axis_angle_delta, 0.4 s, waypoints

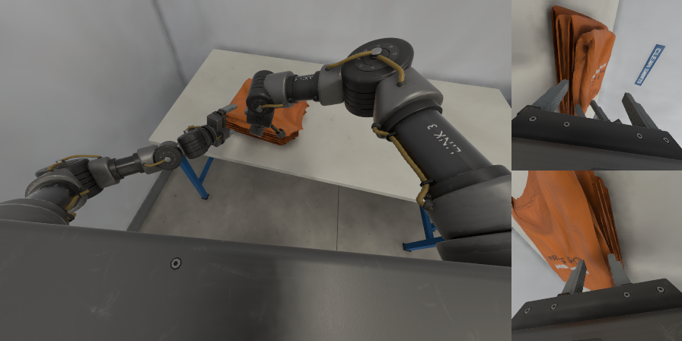R 648 29 101, 60 1 -80, -76 34 -56, 41. L 627 142 133, 85 -42 -31, 27 -14 95, 99. Base. Head 5 60. Camera 117 6 641, 50 4 -87, 9 -100 0

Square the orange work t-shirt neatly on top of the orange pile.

right position: 0.6 -0.1 -0.6; rotation: 0.83 -0.54 0.14 0.1
left position: 0.0 0.0 0.0
head: -0.1 0.0
